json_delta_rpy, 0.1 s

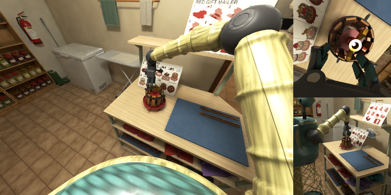R 780 225 204, -1 0 -100, -100 -8 1, 76. Base. Camera 127 28 713, 68 24 -69, 34 -94 0

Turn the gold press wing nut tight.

{"arm": {"position": {"x": 10.4, "y": 5.1, "z": -0.2}, "rotation": {"roll": -0.1, "pitch": 0.1, "yaw": 3.3}}}
